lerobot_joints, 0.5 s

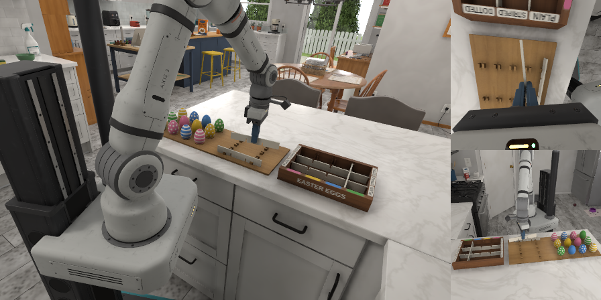R joints -55 19 113 0 49 68, 324 381 82, -1 -1 -100, -22 -97 1, 3. Torso joints 508. Base. Camera 322 -434 475, -11 87 -48, 99 15 6
{"j1.pos": -55.3, "j2.pos": 19.0, "j3.pos": 113.1, "j4.pos": 0.0, "j5.pos": 48.6, "j6.pos": 68.2, "grip.pos": 3, "t1.pos": 508.3, "forward.pos": 0.0, "left.pos": 0.0, "turn_left.pos": 0.0}

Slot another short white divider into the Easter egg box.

{"j1.pos": -47.5, "j2.pos": 23.1, "j3.pos": 106.6, "j4.pos": -0.7, "j5.pos": 51.9, "j6.pos": 38.0, "grip.pos": 0, "t1.pos": 508.3, "forward.pos": 0.1, "left.pos": 0.0, "turn_left.pos": 0.0}
